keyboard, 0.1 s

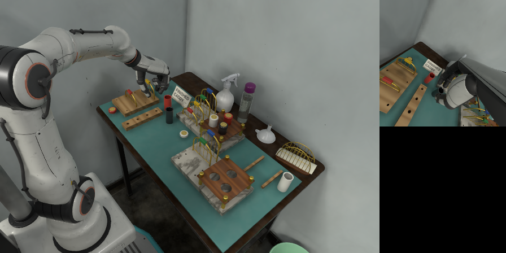R -120 625 867, 4 100 1, 78 -4 62, 29, tips 21 41 177, 34 91 178, 9 92 178, -14 57 94, -30 55 84. Base. Camera 808, 3 69 73, 100 -5 0

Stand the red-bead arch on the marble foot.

> a17 f3 w15
